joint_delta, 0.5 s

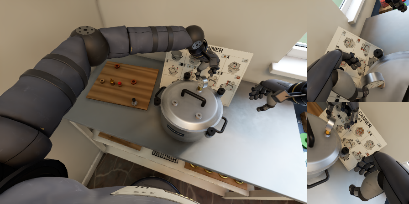R joints 14 42 0 123 47 -90 9, 482 -300 277, 0 0 -100, 96 27 0, 34, tips 16 22 124, 21 71 125, 4 72 125, -13 72 121, -28 74 109. L joints 84 5 -96 66 83 -45 8, 612 -117 253, 0 0 -100, -57 82 0, 54, tips 15 -12 125, 24 -80 125, 6 -80 125, -10 -39 65, -22 -39 59. Torso joints 890. Base. Head 12 57. Camera 119 15 729, 54 11 -84, 20 -98 0

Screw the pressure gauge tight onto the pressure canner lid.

R499500502501501500500501t500500500i500501500l500500500 L504432490435456493597497t499496500i500500500m500501500r500499501l500500500 B500500500
